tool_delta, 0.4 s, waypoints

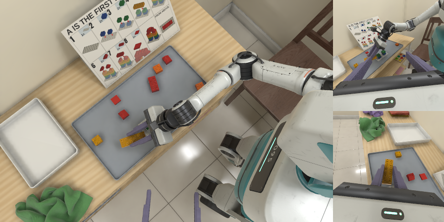R -123 937 113, -69 68 -24, -33 0 94, 30. L 20 786 -73, 6 41 91, 100 -2 -5, 128. Camera 1029, 0 97 23, 100 0 0

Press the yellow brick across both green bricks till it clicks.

R468538434523500480470 L500500500
